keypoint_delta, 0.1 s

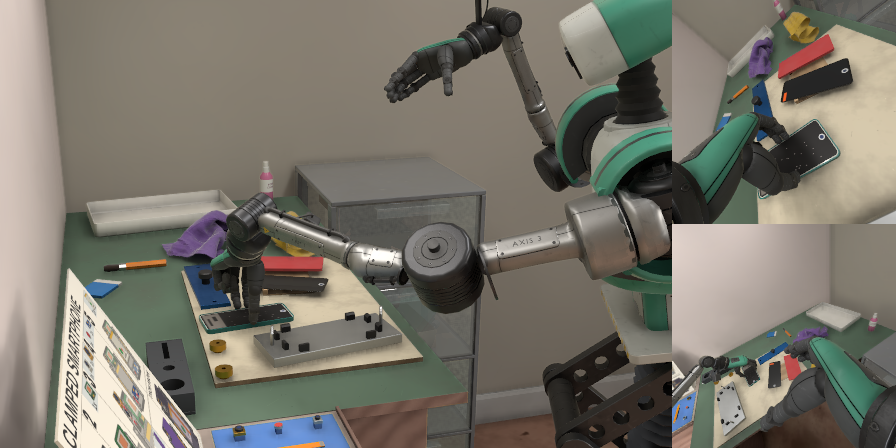R 152 233 1603, -35 63 -69, -87 4 48, 96, tips 15 -12 123, 21 106 124, 4 106 125, -13 107 122, -28 104 102. L -153 570 1367, 0 100 1, 36 1 -93, 53, tips 15 -14 124, 23 -81 125, 6 -83 125, -10 -42 58, -22 -41 53. Base. Camera 599, 0 29 96, 100 0 0

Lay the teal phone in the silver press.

R500500500 L500496500495501513506501485t501479497i499508500m500511498r500499499l500500500 B500500500
